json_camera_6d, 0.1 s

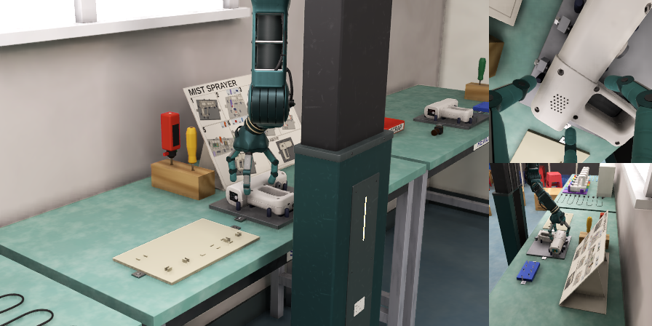R 17 52 1830, -1 95 31, 78 20 -60, 104, tips 0 -60 152, 52 30 152, -53 31 152. Base. Camera 674, 0 -95 -30
{"arm": {"position": [0.017, 0.052, 1.830], "rotation": [0.628, -0.234, 0.742, 0.778, 0.200, -0.596], "gripper": 0.104, "thumb": [0.000, -0.060, 0.152], "index": [0.052, 0.030, 0.152], "middle": [-0.053, 0.031, 0.152]}, "base": [0.000, 0.000, 0.000]}

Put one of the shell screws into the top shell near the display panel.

{"arm": {"position": [0.017, 0.033, 1.824], "rotation": [0.628, -0.233, 0.742, 0.778, 0.199, -0.596], "gripper": 0.104, "thumb": [0.000, -0.060, 0.152], "index": [0.052, 0.030, 0.152], "middle": [-0.052, 0.031, 0.152]}, "base": [0.000, 0.000, 0.000]}
